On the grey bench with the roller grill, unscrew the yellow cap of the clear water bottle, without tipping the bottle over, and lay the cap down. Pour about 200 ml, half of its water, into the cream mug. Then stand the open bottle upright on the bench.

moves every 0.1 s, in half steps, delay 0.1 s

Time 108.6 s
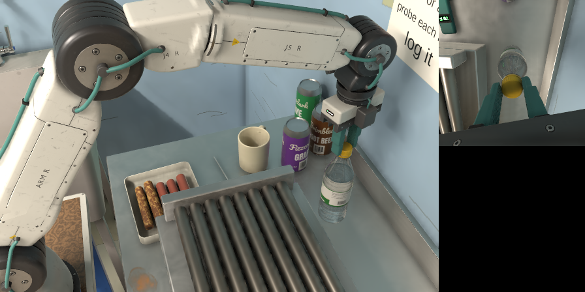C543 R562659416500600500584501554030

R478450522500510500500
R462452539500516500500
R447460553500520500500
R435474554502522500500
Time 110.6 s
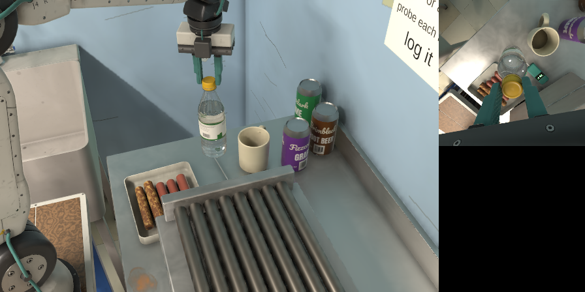C543 R495646459500600500598500481030

R538530570500520500500
R543534554500518500500
R533540531500514500500
R517540514500510498500
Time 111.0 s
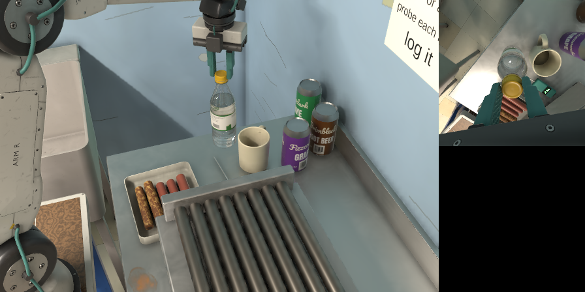C543 R502653473499600500594500467030

R506530505
R500516500502502500500
R500506498
R500500498500500500500
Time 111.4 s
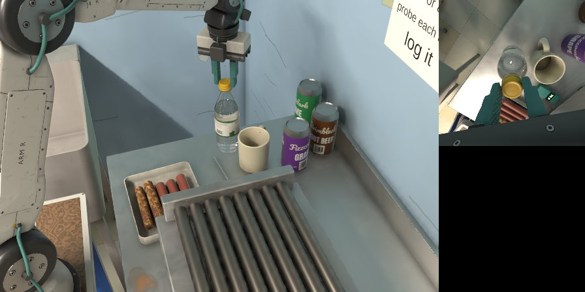C543 R503659474500600500593500463030

hold
hold
R500504500
R500510500
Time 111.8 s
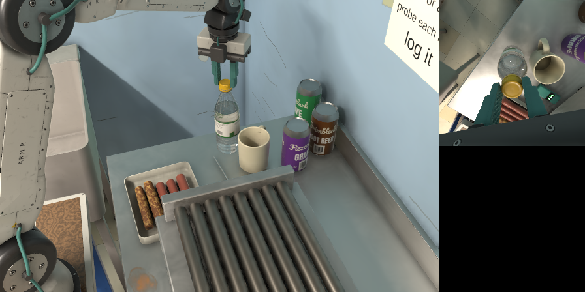C543 R504659474500600500593500463030

R500516500
R498520500500498500500
R498522500500488500500
R498522500500476500500
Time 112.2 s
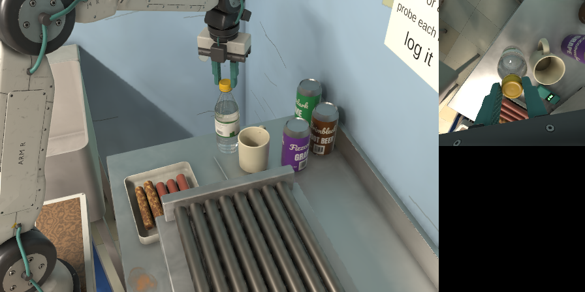C543 R504659475500600500594500465030

R500522498498458500500
R500522498498444500500
R500522498498442500500
R498522498498452500500
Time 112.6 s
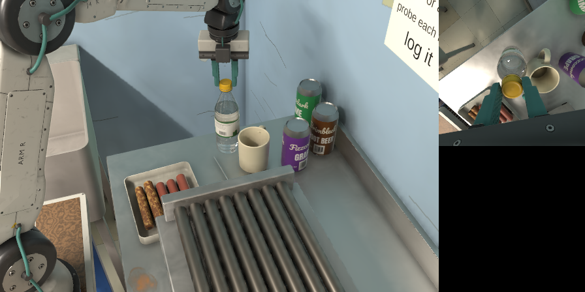C543 R504659475500600500600500497030

R498520498500472500500
hold
R500522498498496500500
hold
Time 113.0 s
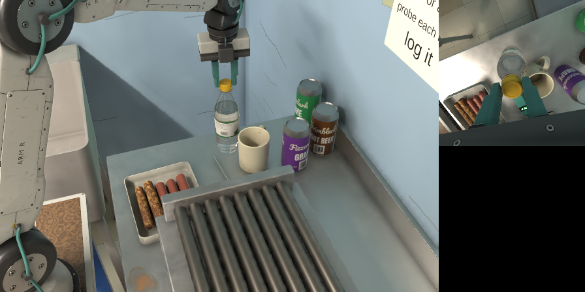C543 R503659475500600501599500514030

hold
R500528498
R500532498
R500534498498494502500
R500534498498486502500
R500534498500470500500
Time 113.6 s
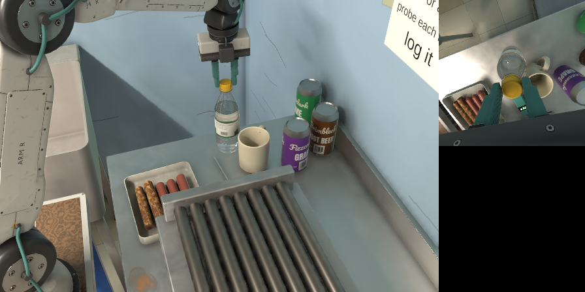C543 R503659475500600500599500517030

R500534498500460500500
R500534498498460502500
R500534498498466502500
R500534498498478500500
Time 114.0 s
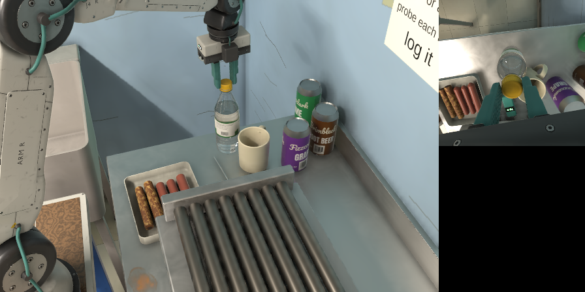C543 R503659475500600501591500542030

hold
hold
R500534500498494502500
R500532500498476502500
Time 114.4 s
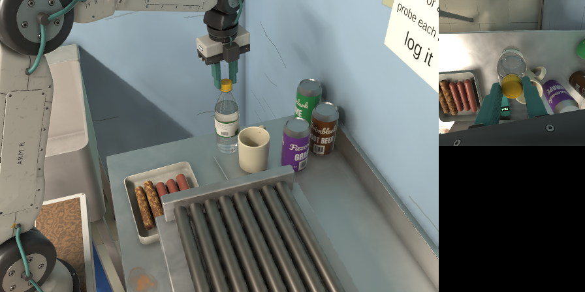C543 R503659475500600500587499549030

R500528498498454500500
R500528498498430500500
R502526500498412502500
R502526500498406502500
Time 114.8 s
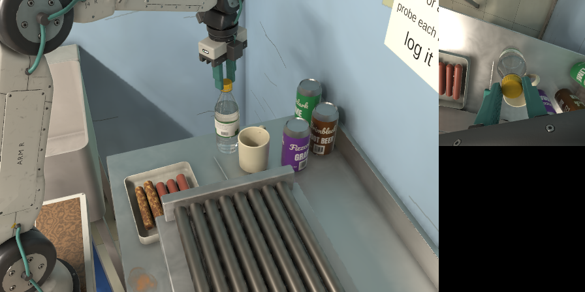C543 R503659474500600500562499578030

R502528500500404500500
R500528500500404500500
R500526500498404500500
R502526500498404500500
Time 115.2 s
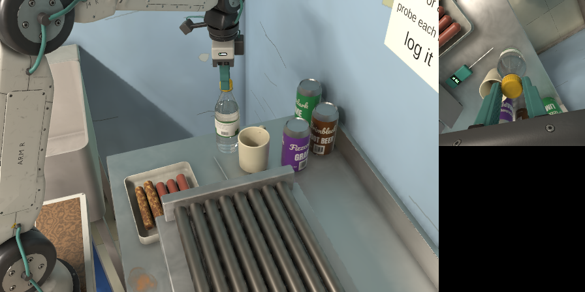C543 R503659474500600500495500600030

R502526500500404500500
R500526500500404500500
R500526500498404500500
R500528500498404500500
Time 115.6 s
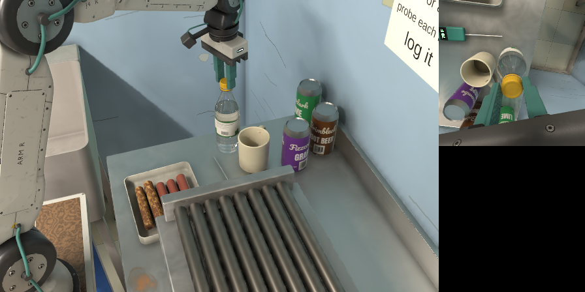C543 R503659474500600500431500572030

R500526500498404500500
R500526500498404500500
R500526500498404500500
R500528500500404500500
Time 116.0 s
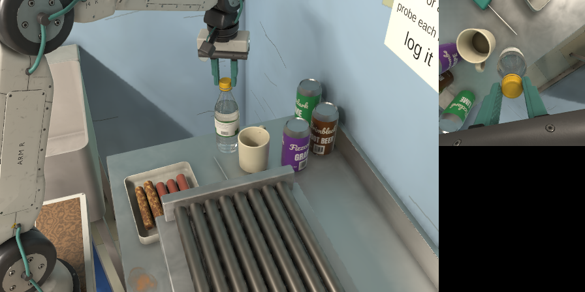C543 R503659474500600500400500509030

R500526500500404500500
R500526500498404500500
R500526502498406500500
R500526502500404500500
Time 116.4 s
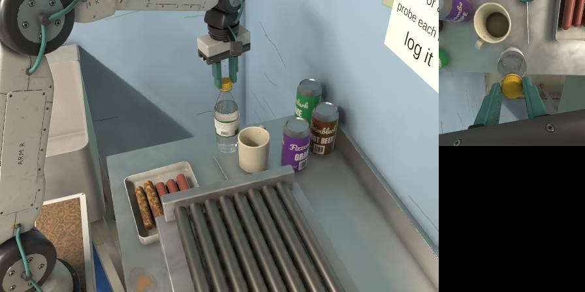C543 R504659474500600500419500442030

R500526500500404500500
R500526500500404498500
R498526500500404498500
R498526502500404500500
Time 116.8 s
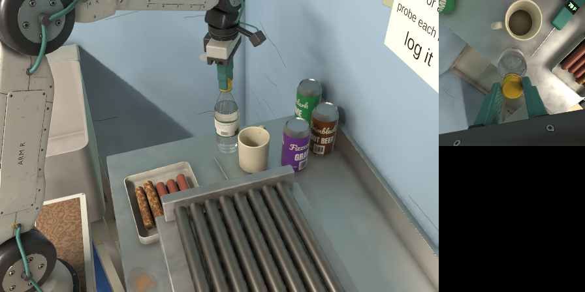C543 R504659474500600500477500403030

R498526502500404500500
R498526500500414500500
R498526500500428500500
R498526500500454500500
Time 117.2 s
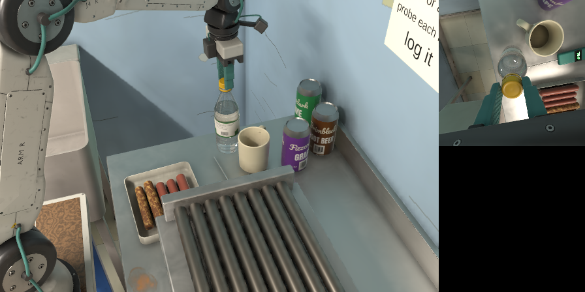C543 R504659474500600500542500409030

R498526500
hold
R498526500498498502500
hold
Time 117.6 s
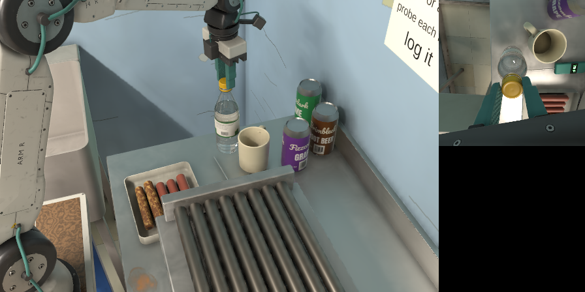C543 R504659474501600501553500415030

hold
R498514500
R498502500
R498490500
